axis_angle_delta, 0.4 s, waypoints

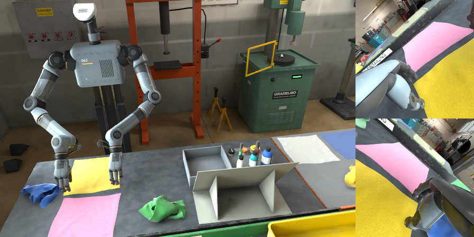R 603 -190 855, 1 -1 -100, 100 -5 1, 50, tips 17 13 123, 27 80 125, 6 80 124, -13 40 67. L 608 48 857, 0 0 -100, -100 5 0, 50, tips 16 -14 124, 27 -80 125, 6 -80 124, -13 -41 66. Base. Camera 1659 220 1782, -86 14 -50, 18 98 -4

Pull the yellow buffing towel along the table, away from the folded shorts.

right position: 0.0 0.0 -0.2; rotation: 0.11 -0.97 -0.20 0.1; gripper: 5.1; thumb: 0.0 0.0 0.0; index: 0.0 0.0 0.0; middle: 0.0 0.0 0.0; ring: 0.0 0.0 0.0
left position: -0.2 -0.2 -0.2; rotation: -0.34 -0.89 0.30 0.1; gripper: 5.0; thumb: 0.0 0.0 0.0; index: 0.0 0.0 0.0; middle: 0.0 0.0 0.0; ring: 0.0 0.0 -0.1
base: 0.0 0.0 0.1
